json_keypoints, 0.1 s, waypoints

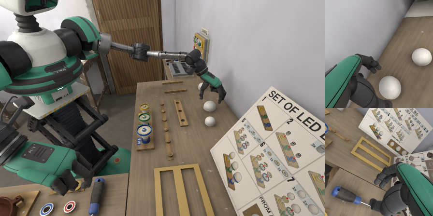R 506 -276 955, 1 0 -100, 89 45 1, 32, tips 15 23 124, 24 71 125, 6 70 125, -10 40 66, -22 39 59. L 684 339 862, 0 0 -100, -100 -5 0, 73, tips 15 -3 125, 24 -91 126, 6 -91 125, -10 -40 66, -21 -39 60. Base. Camera 797 -351 1297, -40 71 -58, 89 46 -6
{"right": {"points": [504.8, -276.6, 1075.3, 482.8, -287.7, 955.0, 529.3, -264.5, 955.6], "thumb": [14.9, 23.4, 124.2], "index": [23.5, 70.5, 125.5], "middle": [6.4, 70.3, 125.5], "ring": [-9.9, 40.2, 65.7], "little": [-21.6, 39.2, 59.5]}, "left": {"points": [683.5, 338.9, 982.1, 636.9, 336.8, 862.1, 730.2, 341.1, 862.2], "thumb": [14.9, -2.5, 124.9], "index": [23.8, -90.8, 125.6], "middle": [5.9, -90.9, 125.4], "ring": [-10.0, -40.2, 66.2], "little": [-21.3, -39.2, 59.7]}, "base": [0.0, 0.0, 0.000]}

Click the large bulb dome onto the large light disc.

{"right": {"points": [506.8, -275.2, 1075.9, 482.9, -286.8, 956.0, 529.7, -263.7, 955.8], "thumb": [15.0, 23.2, 124.2], "index": [23.5, 70.6, 125.0], "middle": [6.4, 70.2, 125.5], "little": [-21.2, 38.3, 58.7]}, "left": {"points": [684.5, 339.6, 954.1, 637.8, 337.4, 834.1, 731.4, 341.9, 834.2], "thumb": [15.1, -2.2, 124.9], "index": [23.7, -89.9, 125.6], "middle": [5.9, -91.1, 125.4], "ring": [-9.8, -40.5, 65.8], "little": [-20.5, -39.2, 59.3]}, "base": [-0.1, 0.3, 0.001]}
